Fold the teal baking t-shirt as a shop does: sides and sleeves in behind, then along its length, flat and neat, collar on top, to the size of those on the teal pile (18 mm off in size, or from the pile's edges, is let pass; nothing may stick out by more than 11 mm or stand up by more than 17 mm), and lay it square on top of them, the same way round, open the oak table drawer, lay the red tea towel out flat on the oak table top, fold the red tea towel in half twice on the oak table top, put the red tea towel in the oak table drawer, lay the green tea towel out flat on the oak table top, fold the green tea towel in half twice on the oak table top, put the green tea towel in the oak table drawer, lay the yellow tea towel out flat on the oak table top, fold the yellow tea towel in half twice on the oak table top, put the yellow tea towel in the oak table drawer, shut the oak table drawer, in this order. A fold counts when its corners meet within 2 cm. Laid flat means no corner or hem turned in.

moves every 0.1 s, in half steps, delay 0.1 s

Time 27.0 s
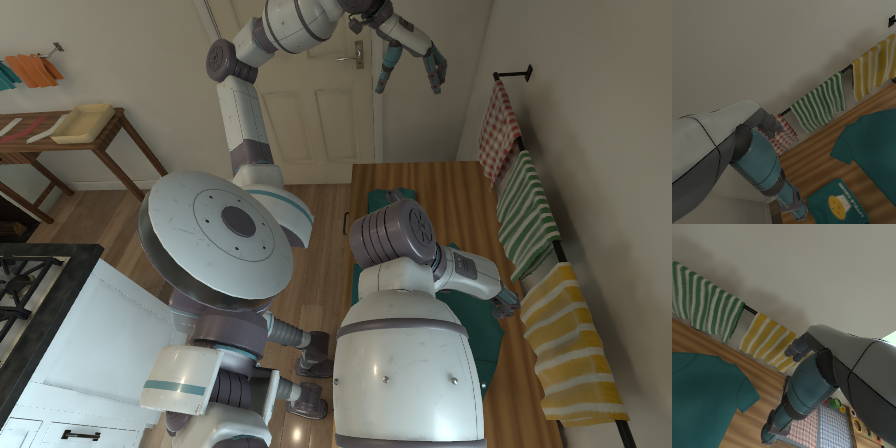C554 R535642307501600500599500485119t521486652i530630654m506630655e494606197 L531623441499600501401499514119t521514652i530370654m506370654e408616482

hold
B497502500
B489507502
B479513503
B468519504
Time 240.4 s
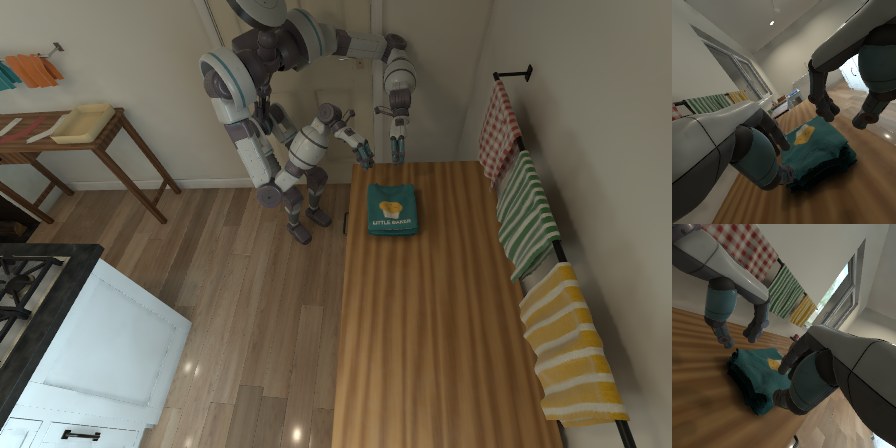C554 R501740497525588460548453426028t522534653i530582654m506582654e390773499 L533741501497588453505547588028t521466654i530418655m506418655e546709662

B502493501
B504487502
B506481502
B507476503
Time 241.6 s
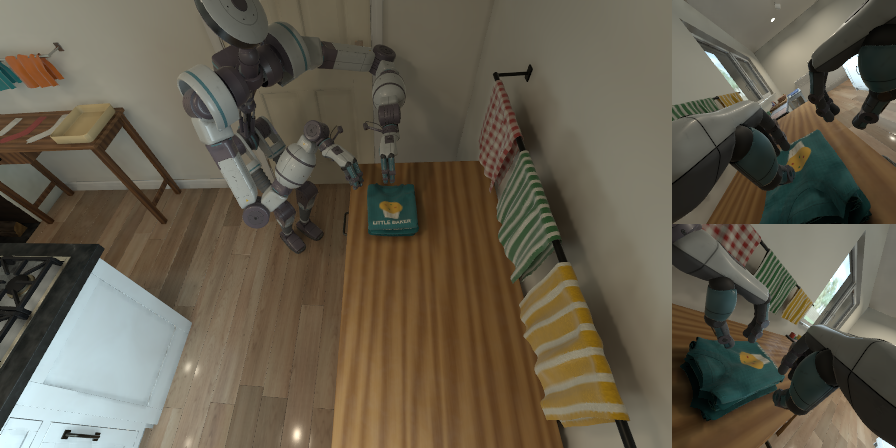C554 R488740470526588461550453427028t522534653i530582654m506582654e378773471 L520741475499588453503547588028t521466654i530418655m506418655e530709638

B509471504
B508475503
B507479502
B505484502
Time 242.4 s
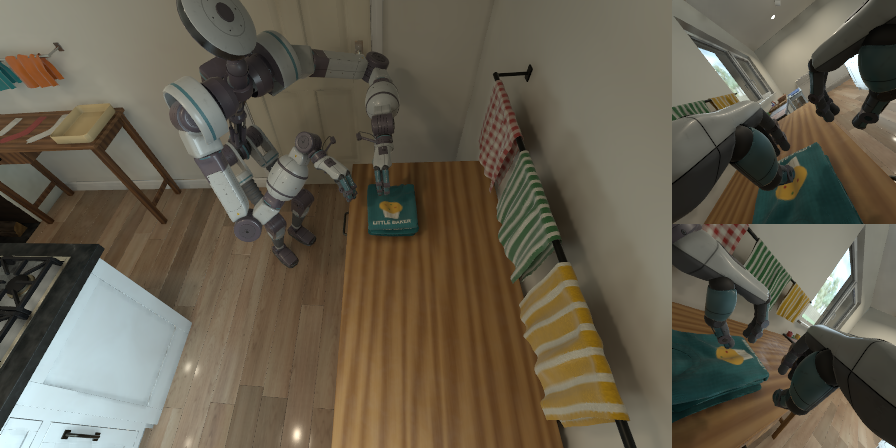C554 R482740457527588462551453428028t522534653i530582654m506582654e371773454 L514741462500588453502547588028t521466654i530418655m506418655e520709624

B498491510
B496487515
B496483520
B495479524
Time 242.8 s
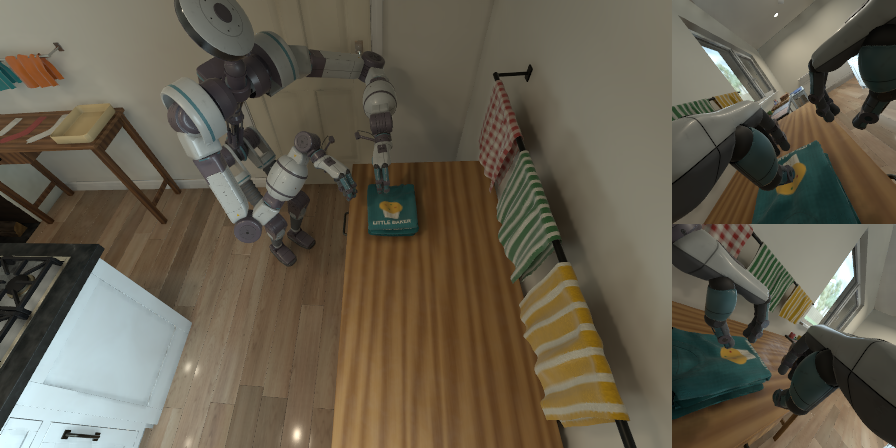C554 R482740459528588463554453430028t522534653i530582654m506582654e371773451 L514741466502588453498547588028t521466654i530418655m506418655e512709628

B494476527
B494474530
B494471533
B493468537
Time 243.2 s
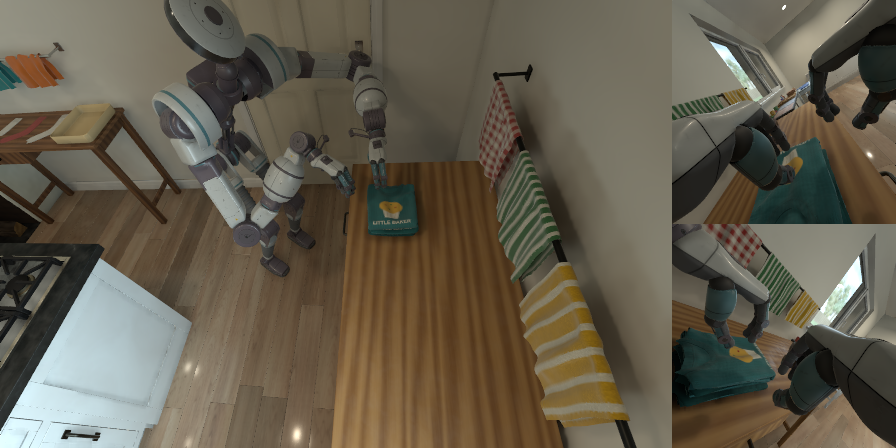C554 R480740463532588465560453435028t522534653i530582654m506582654e371773445 L511741472506588453490547587028t521466654i530418655m506418655e495709633

B492466540
B492464541
B492463543
B492462544
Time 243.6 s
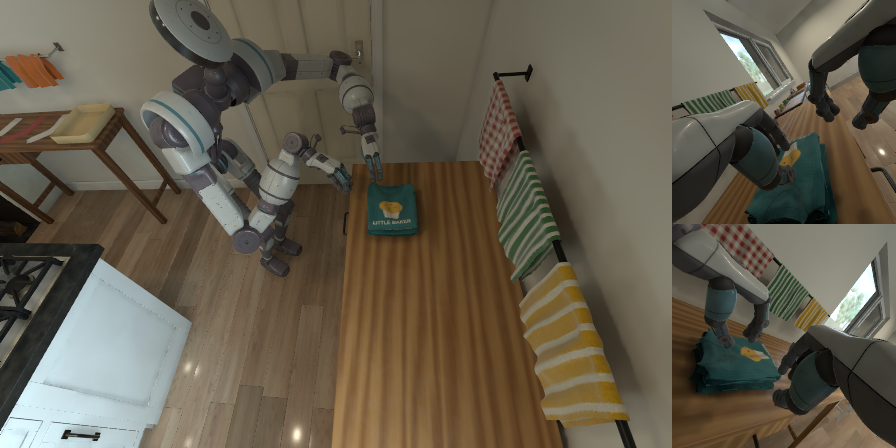C554 R477740467535588469566453442028t522534653i530582654m506582654e370773439 L507741480511588454481548586028t521466654i530418655m506418655e478709638

B491461545
B491461545
B492461545
B492462545
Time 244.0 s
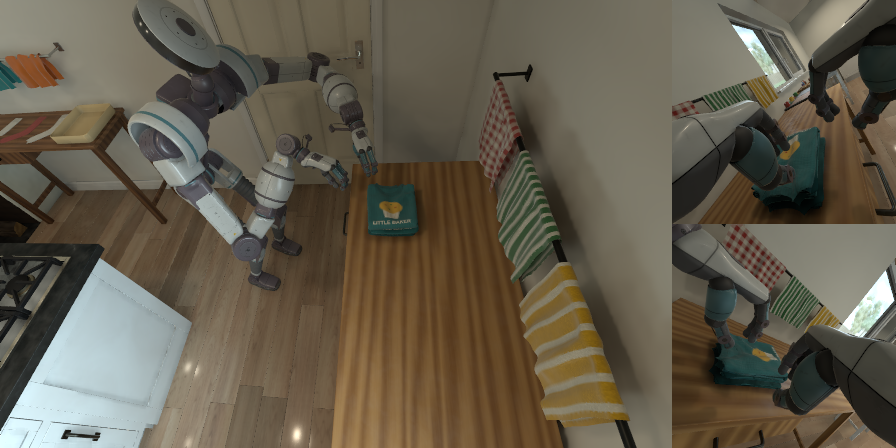C554 R473740472539588474574453451028t522534653i530582654m506582654e371773430 L501741489517588456469547582028t521466654i530418655m506418655e451709641

B492462544
B492464542
B492466539
B492468537
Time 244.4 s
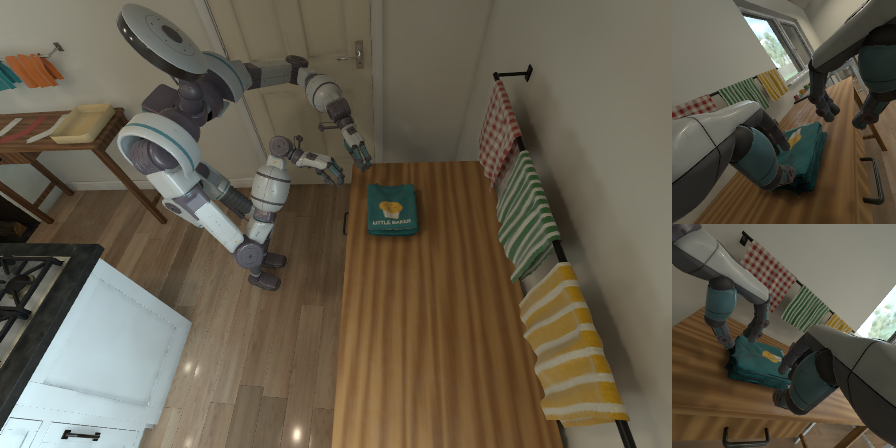C554 R469740476542588479579453461028t522534653i530582654m506582654e374773421 L495741496523588458459547578028t521466654i530418655m506418655e424709641

B493470535
B494472532
B495475528
B495479524
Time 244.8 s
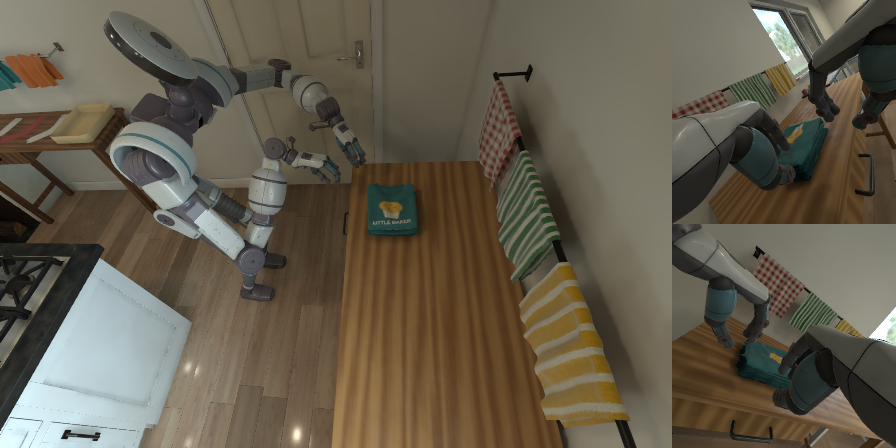C554 R466740479544588484583453470028t522534653i530582654m506582654e376773414 L489741502527588461451547573028t521466654i530418655m506418655e403709638

B495483520
B496486516
B498490512
B499494508
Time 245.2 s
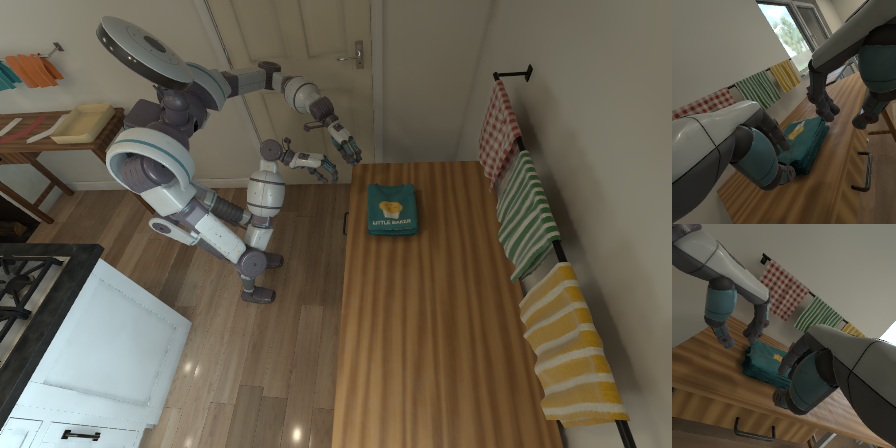C554 R463740480545588486585453475028t522534653i530582654m506582654e378773410 L485741504529588462447547570028t521466654i530418655m506418655e391709636

hold
hold
hold
hold
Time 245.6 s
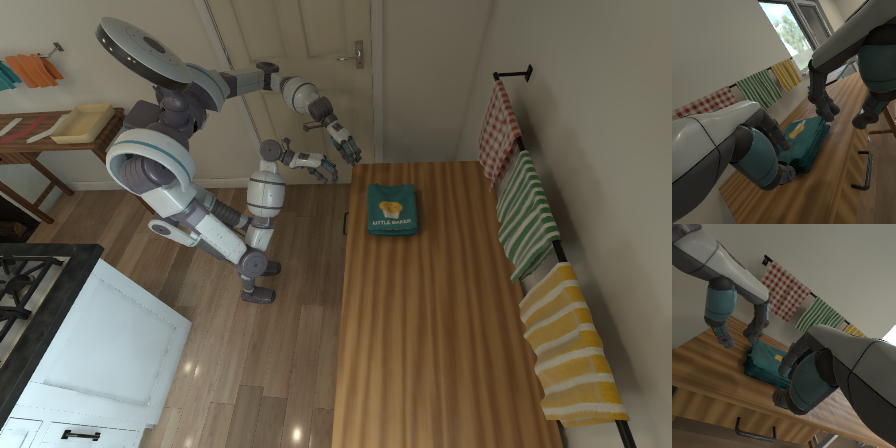C554 R463740481545588487585453475028t522534653i530582654m506582654e379773409 L485741505529588463446547570028t521466654i530418655m506418655e388709635

hold
R507498481500498500500t500499500i500501500m500501500 L501498498500494500500t500501500i500499500m500499500
R518496461500494500500t500498500i500502500m500502500 L502498497500488500500
R530496438502490501500t500497500e493486429 L507496493502482501500t501502500i500498500m500498500
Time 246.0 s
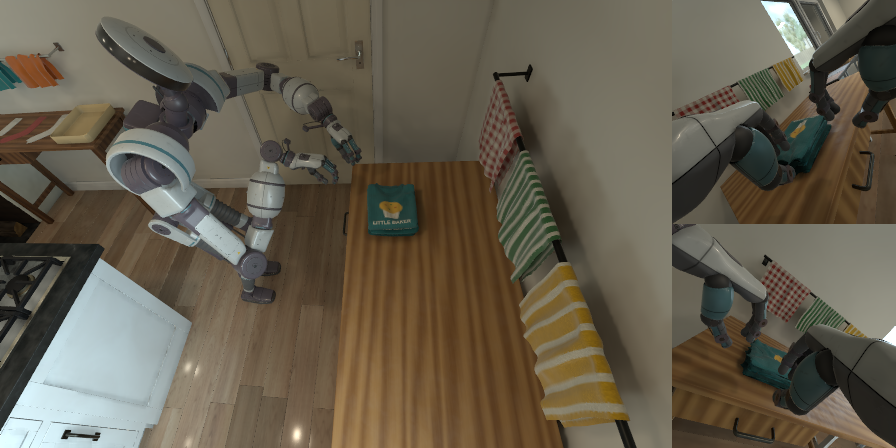C554 R465740477545588487585453477029t521533653i530583654m506583654e378772405 L485741505531588464443547567029t521467654i530418655m506417655e388711634

R540496423502488501500t500498500i500502500e492478412 L513494487502476501500t501501500i500499500m500499500
R548496419500486500500t500497500i500502500m500502500e492474409 L519496481502472501500t500503500i500497500m500497500
R550498425500486500500t500498500e491472414 L525498480502472501500t500501500i500499500m500499500
R554498435502486501500t500497500i500503500m500503500e495470423 L527498480500472500500t500503500i500497500m500497500
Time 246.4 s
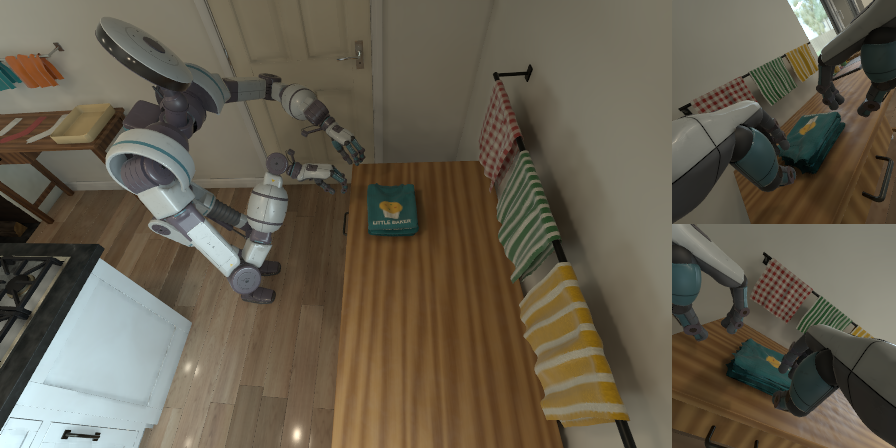C554 R475739461545589492588454485034t521530653i530585654m506585654e377767387 L489740502535589471431546556034t521469654i530415655m506415655e390724626

R557498441502488501500e499468431 L530498476500472500500t500501500i500499500m500499500
R561502449502488501500t500496500i500504500m500504500 L532500473502472501500t500504500i500496500m500496500
R567504455500490500500t500498500i500502500m500502500 L536500471503472499500t500501500i500499500m500499500
R569506459500492500500t500496500i500504500m500504500 L541504467503474499500t500504500i500496500m500497500
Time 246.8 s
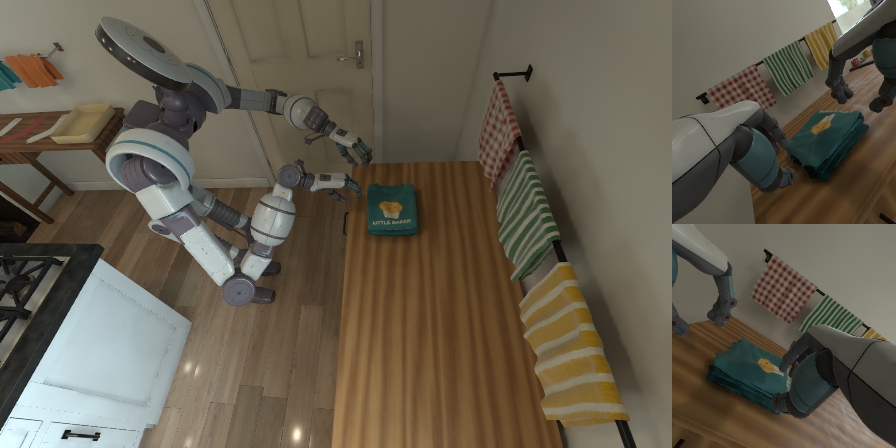C554 R486739451544589496589455492041t521527653i530589654m506589654e377762377 L495740498539589477422545543038t521471654i530413655m506412655e394734616

R572510463502494501500t500498500i500501500m500501500e516476472 L547508464502476501500t500501500i500499500m500499500
R577516466503494499500t500495500i500504500m500504500e518476476 L556510457502478501500t500504500i500496500m500496500
R580518468501494498500t500498500i500501500m500502500 L560512451503480499500t500501500i499500500m500499500
R577520473500494500500t500496500i500504500m500505500 L560516451503480499500t500504500i500497500m500496500
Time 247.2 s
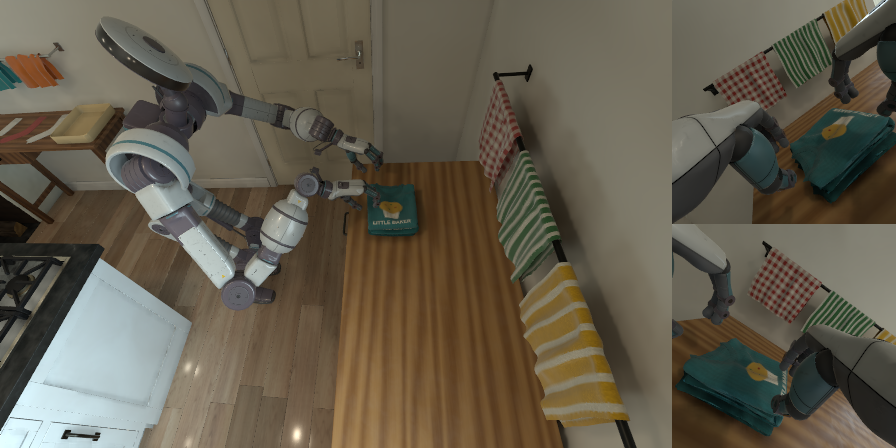C554 R502741443544590498590456496048t521524653i530592654m506592654e381756371 L506741490542590484415544529044t521474654i530410655m506410655e402744599

R567518481500494500500t500499500i500501500m500501500 L555516455503482499500t500501500i500499500m500499500
R550516489t500496500i500505500m500504500 L542512465502488501500t500504500i500496500m500496500
R535510494501498498500t500496500m500504500 L530508476500492500500t500506500i500494500m500494500
R518506497 L515502488t500506500i500494500e512500481
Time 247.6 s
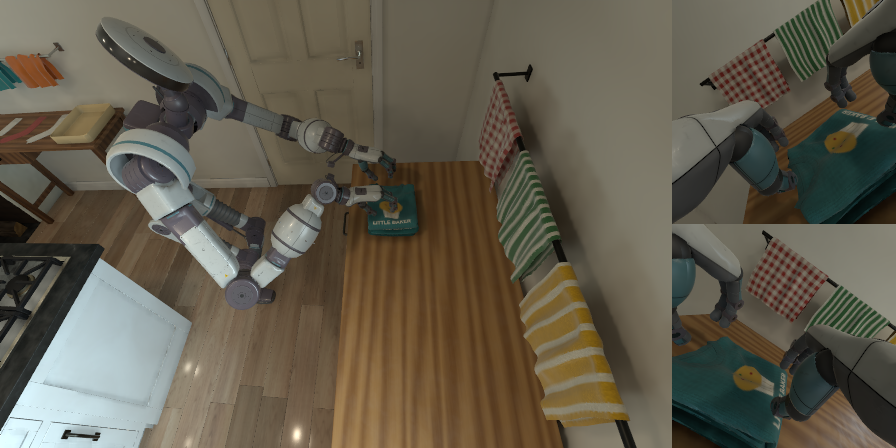C554 R515745439543590499590457499054t521521653i530595654m506596654e386753370 L517745482542590490412543520050t521477653i530407655m506406655e410749582

L503502495501498498500e505498496
L500500500
hold
hold
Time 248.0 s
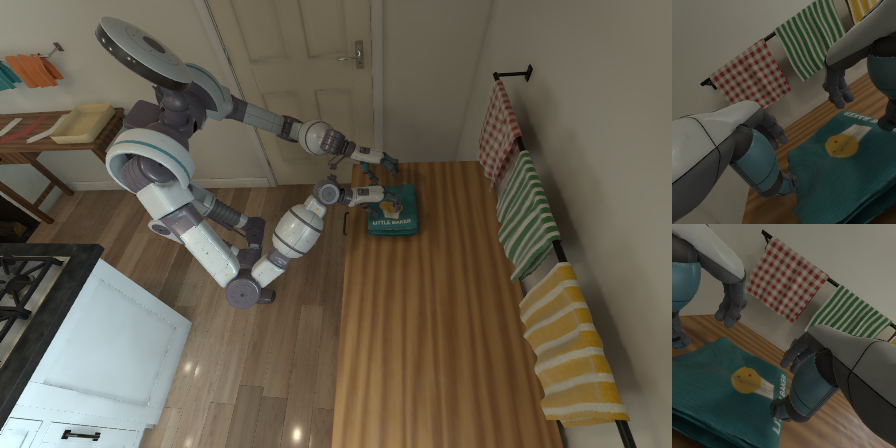C554 R516745439544590500590456499059t521518653i530597654m506598655e387753370 L518745481543590491412544519059t521482653i530402655m506402655e412749580

hold
Lt506498500i500495500m500499500
Lt538479498i501477498m500486502
Lt563452483i504451488m500457500
Lt560427461i507434471m500430487
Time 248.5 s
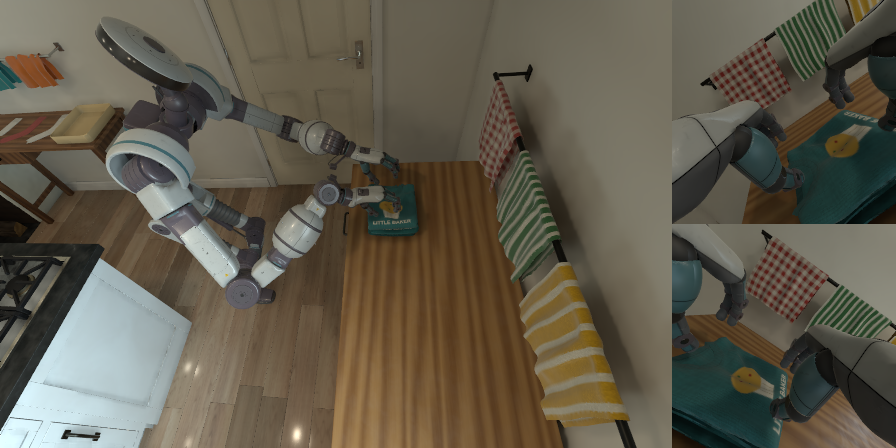C554 R516745439544590500590456499059t521518653i530597654m506598655e387753370 L518745481543590491412544519061t544472654i530387654m506393656e412749580

Lt524418446i506447470m501429471
Lt489433452m501454472
Lt481463474i502490489
Lt488486490i501498497m500493493
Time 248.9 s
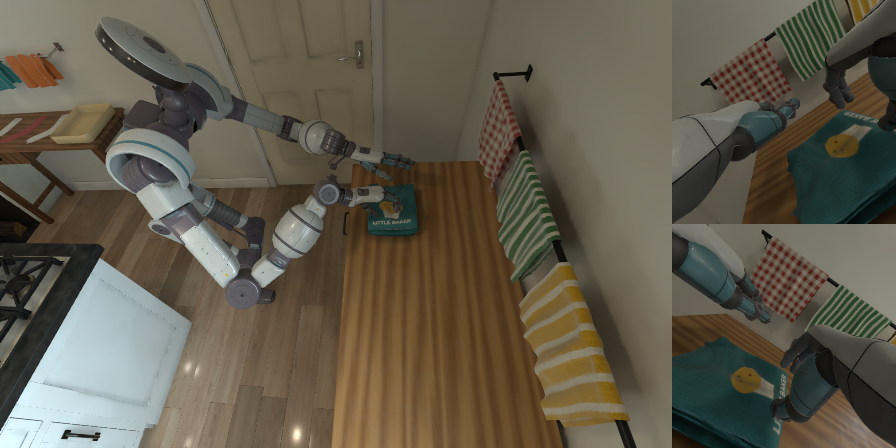C554 R516745439544590500590456499059t521518653i530597654m506598655e387753370 L518745481543590491412544519040t583380596i537325623m506315630e412749579

Lt493496499i500500499
Rt506502501i500506500m500501500 Li500501500
Rt537520498i501524498m500515503 Lt499500501i500496494
Rt562548483i503550489m500547499 Lt501500500
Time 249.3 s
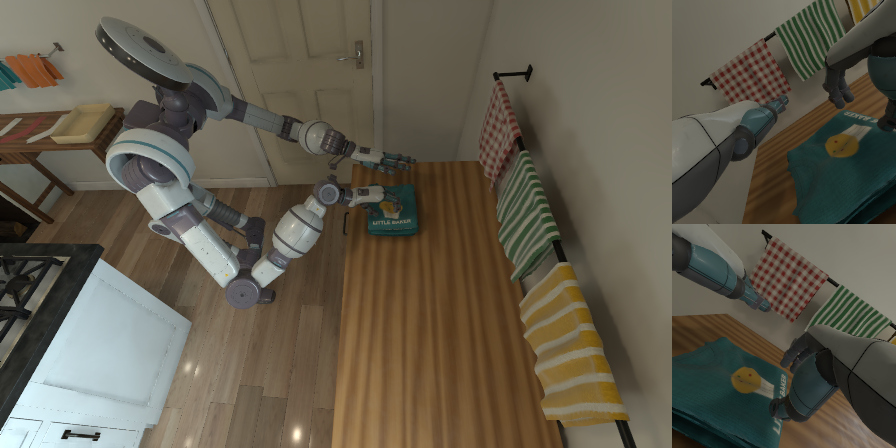C554 R516745439544590500590456499061t532522654i531606654m506602656e387753370 L518745481543590491412544519033t574373592i537329627m506311626e412749580

Rt560573462i506564473m500572484
Rt525582446i506549472m501568472
Rt492566453i504528478m501543474 Lt498499500
Rt482538472i502513487m501518485 Li500501500
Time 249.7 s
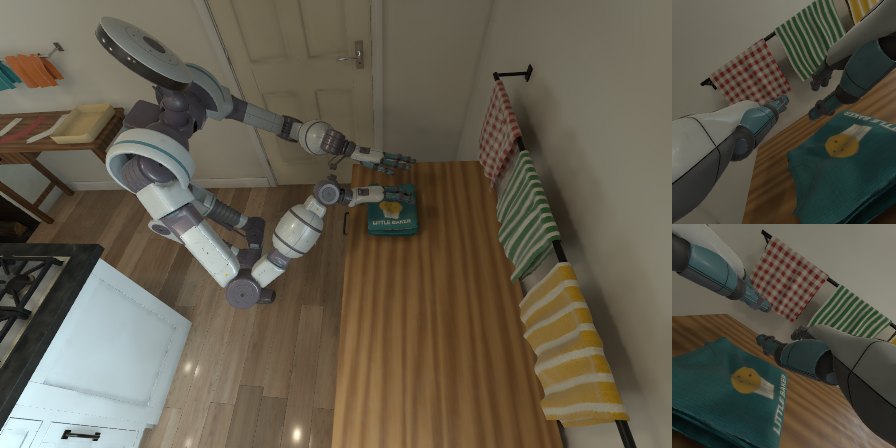C554 R516745439544590500590456499050t592602610i536668628m506678637e387753370 L518745481543590491412544519034t575373592i537326624m506311626e412749580

Rt491513489m500507493 Li501496495
Rt491504499 Lt500500499
R502508501t494502500 L500508500
R502520501 L501520498t499500500i500501500
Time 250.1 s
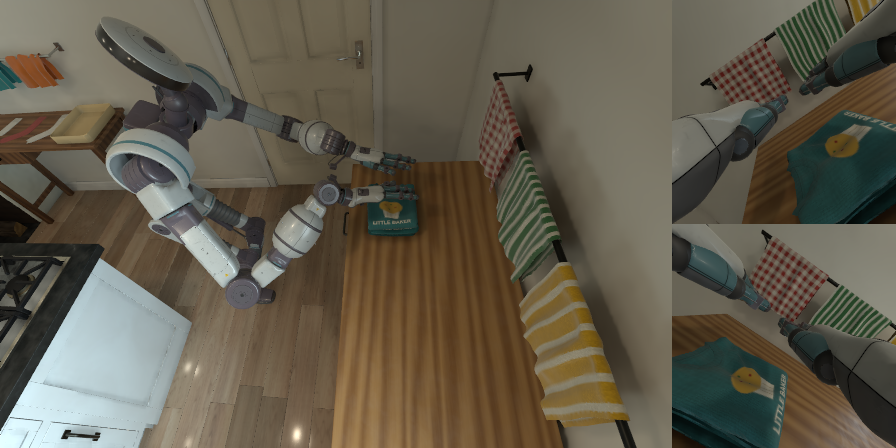C554 R516746439544590500590456499036t574627592i538677619m506690626e387753371 L518745481543590491412544519034t573372592i537325623m506311626e412749580

R501534498e485508497 L502538497499500497500i500501500
R501548498499500497500e478512498 L504552498i500501500
R501558498500500496500e473518502 L502560497499500497500i501494493
R504560498e471520508 L502562497499500497500
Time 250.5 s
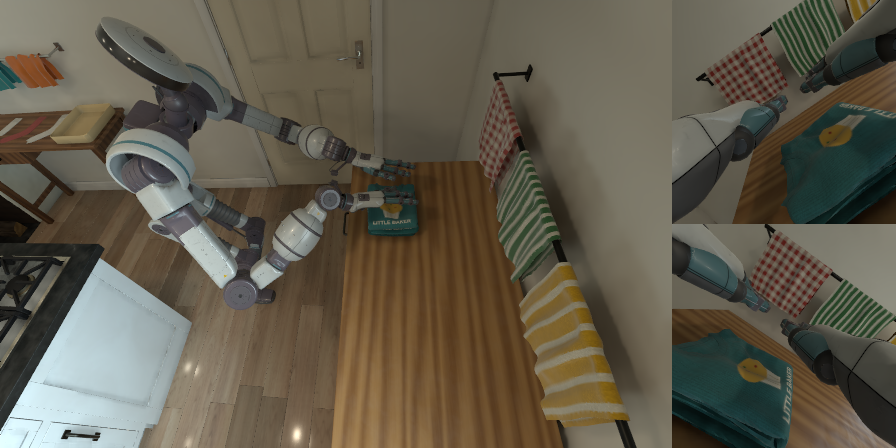C554 R517754439545589499589455500035t572628591i538677619m506690626e384755370 L519754480544589491413545519032t572372592i537330628m506311626e409752579

R504560498500502496500e473518509 L502564497498500496500
R504558498e473518509 L502562497498500496500i500496495
R501560498499500497500e474518512 L502562497500500496500i500501500
R501550498499500497500e479516510 L502554497
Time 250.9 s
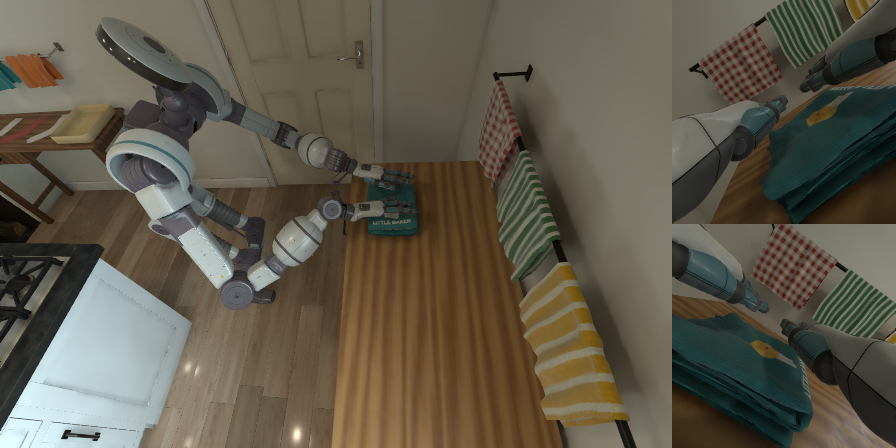C554 R518767438547588499588453499035t572628591i538677619m506690626e378759372 L519767479546588490414547518034t572372592i537325623m506311626e403757578

R500542500e483514508 L502544497499500497500
R501530498501502498500e488510507 L503532499i500494493
R501518498 L502518501
hold
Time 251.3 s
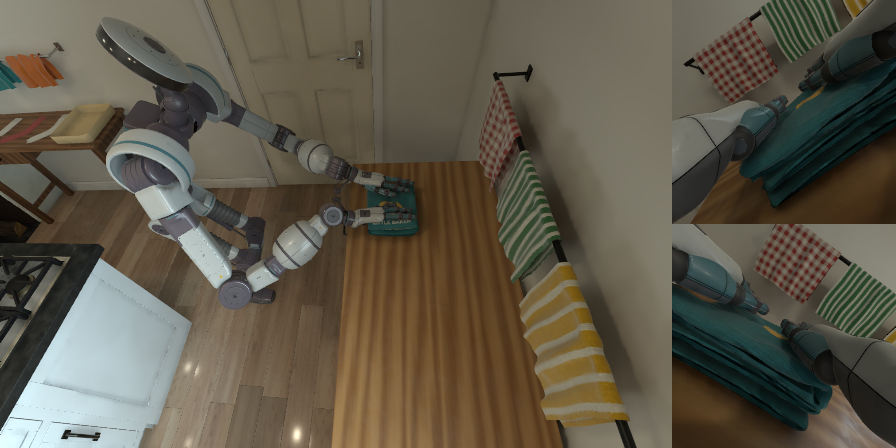C554 R518775438548588499588452498035t572628591i538677619m506690626e374762374 L520776479547588490414548518034t572372592i537326624m506311626e399760577

hold
Li500501500
hold
R500502500 L500502500
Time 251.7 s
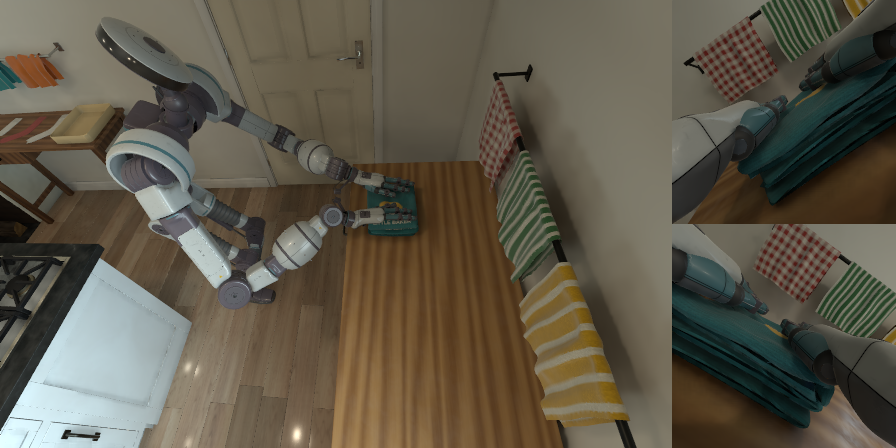C554 R518775438548588499588452498035t572628591i538677619m506690626e374762374 L520776479547588490414548518033t572372592i537327625m506311626e399760577

R500508500 L500508500i501494493
R500514500 L501514498
R500514500 L501514498
R500514500 L500514500i500501500
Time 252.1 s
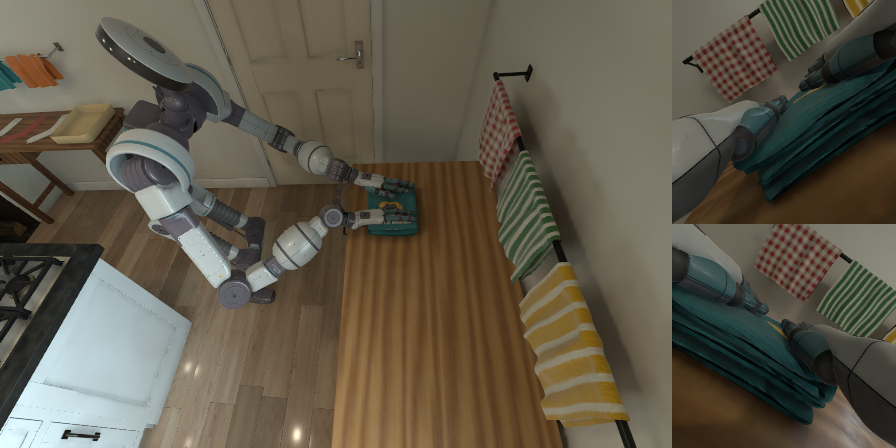C554 R518777438548588499588452498035t572628591i538677619m506690626e373763375 L520779479547588490414548518034t572372592i537325623m506311626e398761576

R500514500 L500514500i500501500
R500514500 L500512500
R500514500 L500512500i501494493
R500514500 L500514500i501493492
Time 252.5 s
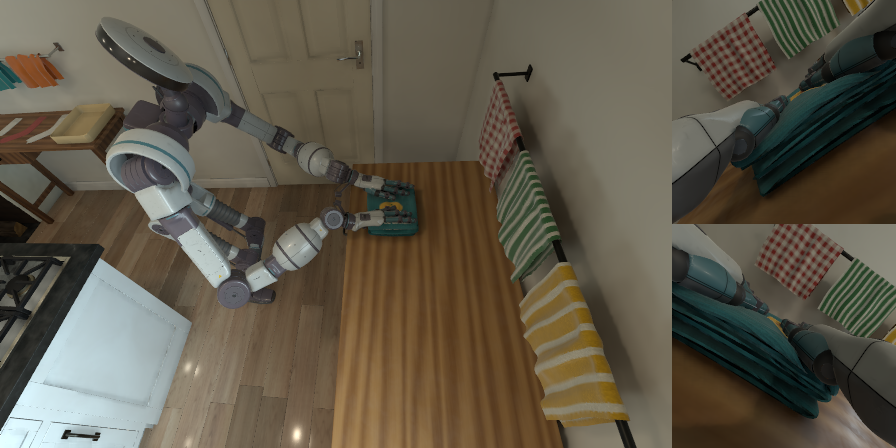C554 R518780438548588499588452498035t572628591i538677619m506690626e373763375 L520781479547587490414548518032t572372592i537329627m506311626e397761576

R500512500m500499500 L500514500t500499500i501493491
R500512500 L502512501i500499497
R502514501t500500501 L502512501i500498496
R502516501 L502512501t501500500i500498496
